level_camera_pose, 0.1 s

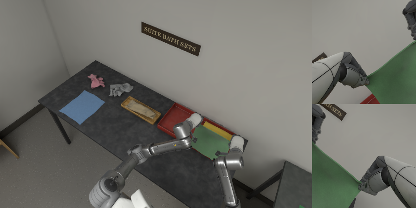R 515 1057 606, 22 87 45, 38 -50 78, 0, tips 17 40 135, 19 55 136, 7 49 68, -11 46 60. L 333 1056 731, 33 87 37, -58 50 -64, 0, tips 17 -43 136, 18 -58 136, 7 -49 68, -11 -47 60. Base. Camera 1433, 4 77 64, 100 -6 0
R629764402522587545538450578000t500500500i500500500m500500500r500500500 L583764433533587537442550436000t500500500i500500500m500500500r500500500 B500500500

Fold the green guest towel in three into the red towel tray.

R636764410522586546538449577000t503525490i504476489r500499500 L590764441534586538442551437000t503473489i504526489r500501500
